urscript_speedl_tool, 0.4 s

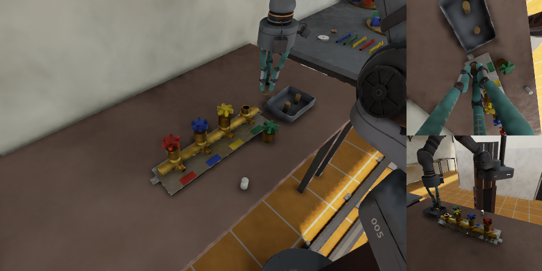R 189 417 599, 0 100 0, 82 0 -57, 18. Base. Camera 552, -4 74 67, 100 6 0

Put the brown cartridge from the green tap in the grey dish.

speedl(in_tool([0.187, 0.098, 0.046, 0.01, 0.02, 0.41]), a=5)
rq_move(255)
set_base([0.000, 0.000, 0.000])
